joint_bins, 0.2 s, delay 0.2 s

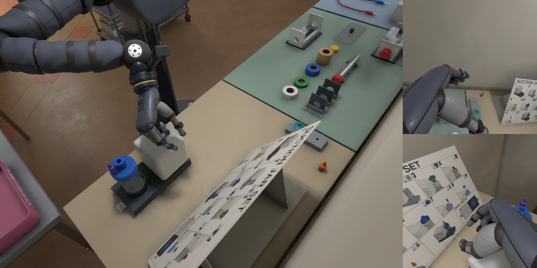R joints 63 85 -79 132 25 -77 147, 494 -403 182, 61 17 -77, 27 -96 0, 16, tips 15 25 125, 15 69 126, 6 43 74, -10 40 66, -22 39 60. L joints 54 22 -15 103 57 -86 63, 606 97 376, 4 -81 -59, -100 -8 4, 96, tips 15 12 123, 21 -106 124, 4 -106 125, -13 -107 122, -28 -104 102. Torso joints 719. Camera 809 -628 683, -44 43 -79, 77 63 -9

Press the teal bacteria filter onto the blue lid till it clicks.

133 101 119 118 121 122 129 43 128 128 128 128 128 128 128 128 128 128 128 128 128 128 128 129 128 128 128 128 127 128 255 128 128 128 128 128 128 128 128 128 128 128 128 128 128 128 127
